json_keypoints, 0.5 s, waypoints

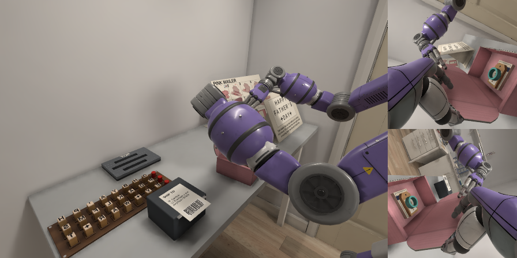R 571 -97 176, 46 36 -81, -29 92 25, 33, tips 14 13 124, 15 79 126, 6 43 74, -10 40 66. L 567 106 176, 47 -35 -81, 26 93 -25, 33, tips 13 -13 124, 15 -79 125, 6 -44 74, -10 -40 66. Base. Camera 252 673 449, 56 -73 -39, -79 -61 1
{"right": {"points": [516.4, -140.7, 273.5, 579.1, -121.7, 169.5, 563.8, -72.8, 182.7], "thumb": [13.5, 13.4, 124.3], "index": [14.8, 79.1, 125.8], "middle": [6.0, 43.4, 74.4], "ring": [-9.9, 39.8, 66.2]}, "left": {"points": [510.6, 147.4, 273.5, 574.1, 130.7, 169.6, 560.4, 81.2, 182.8], "thumb": [13.3, -13.3, 124.2], "index": [15.3, -79.1, 125.2], "middle": [6.3, -43.5, 74.4], "ring": [-9.9, -39.9, 66.2]}, "base": [0.0, 0.0, 0.000]}

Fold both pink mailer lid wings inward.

{"right": {"points": [496.2, -122.1, 271.7, 562.3, -122.1, 168.3, 562.9, -72.1, 181.6], "thumb": [16.8, 14.8, 124.2], "middle": [6.0, 43.4, 74.3], "ring": [-9.9, 40.7, 66.2]}, "left": {"points": [491.3, 127.8, 272.5, 557.2, 130.3, 169.0, 559.5, 80.3, 182.2], "thumb": [16.6, -14.4, 124.1], "index": [15.3, -79.3, 125.2], "ring": [-9.9, -41.0, 65.4]}, "base": [-0.1, 0.1, 0.000]}
